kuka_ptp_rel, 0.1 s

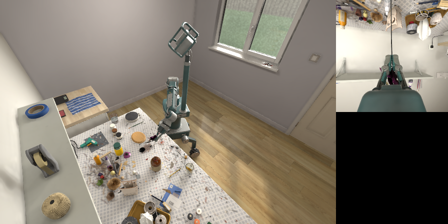R joints -75 40 67 -54 39 66, 308 694 323, 66 48 -59, -64 77 -9, 1. Base. Camera 360 1421 1210, -15 -74 -65, -98 20 0

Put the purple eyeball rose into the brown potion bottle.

PTP_REL {A1 0.01, A2 0.91, A3 -0.54, A4 -0.53, A5 -0.25, A6 1.07}
GRIP(0.0)
